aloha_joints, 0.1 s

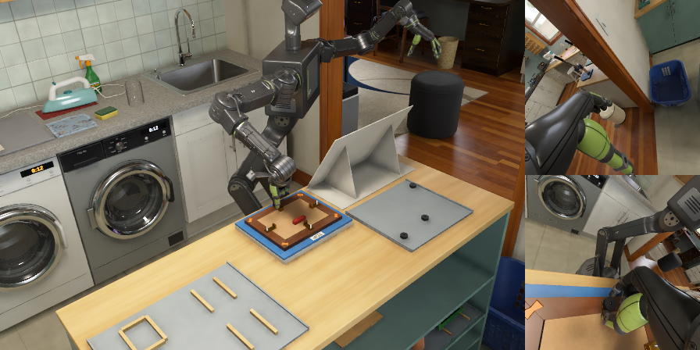R joints 71 114 -100 95 120 -91 -144, 110 -544 62, 0 0 -100, -46 89 0, 14, tips 15 27 124, 15 68 126, 6 43 71, -10 40 66, -22 40 59. L joints 75 56 -36 101 66 -102 29, 507 338 331, 0 0 -100, -100 0 0, 96, tips 15 12 123, 21 -106 124, 4 -106 125, -13 -107 122, -28 -104 102. Torso joints 462. Base. Camera 629 -1969 1061, -32 80 -50, 94 34 -6
[1.312, 0.982, -0.622, 1.755, 1.144, -1.773, 0.502, 1.00, 0.015, 0.012, 0.123, 0.021, -0.106, 0.124, 0.004, -0.106, 0.125, -0.013, -0.107, 0.122, -0.028, -0.104, 0.102, 1.234, 1.983, -1.742, 1.654, 2.089, -1.593, -2.517, 0.14, 0.015, 0.027, 0.124, 0.015, 0.068, 0.126, 0.006, 0.043, 0.071, -0.010, 0.040, 0.066, -0.022, 0.040, 0.059, 0.462, 0.000, 0.000, 0.000]

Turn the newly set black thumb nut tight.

[1.312, 0.982, -0.622, 1.755, 1.144, -1.773, 0.502, 1.00, 0.015, 0.012, 0.123, 0.021, -0.106, 0.124, 0.004, -0.106, 0.125, -0.013, -0.107, 0.122, -0.028, -0.104, 0.102, 1.235, 1.985, -1.744, 1.653, 2.093, -1.590, -2.513, 0.11, 0.015, 0.030, 0.125, 0.015, 0.062, 0.126, 0.006, 0.044, 0.074, -0.010, 0.040, 0.066, -0.021, 0.039, 0.059, 0.462, 0.000, 0.000, 0.000]
